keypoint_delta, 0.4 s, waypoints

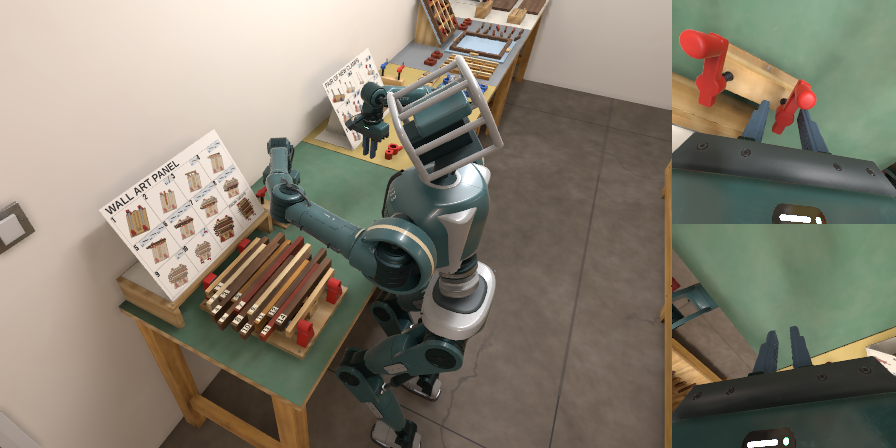R 116 836 1248, 0 100 0, -74 0 67, 18. L -171 967 1154, -1 100 -1, 97 1 -25, 40. Base. Camera 1059, 0 68 73, 100 -1 0

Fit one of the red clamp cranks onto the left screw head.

R500500500 L500499500462500510539500490 B500500500
